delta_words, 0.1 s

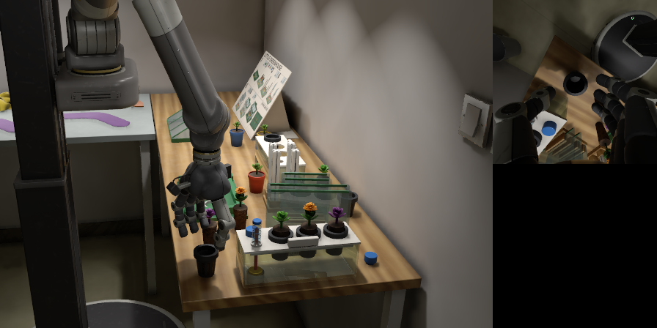R -78 623 1112, -1 100 1, -66 -1 75, 71, tips 0 -48 176, 30 46 178, 0 46 178, -30 46 178. Base. Camera 734, 1 38 93, 100 -2 0

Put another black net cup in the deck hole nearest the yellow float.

R down 13 away 1 close 3t500503500i500497500m500497500r500497500 B500500500
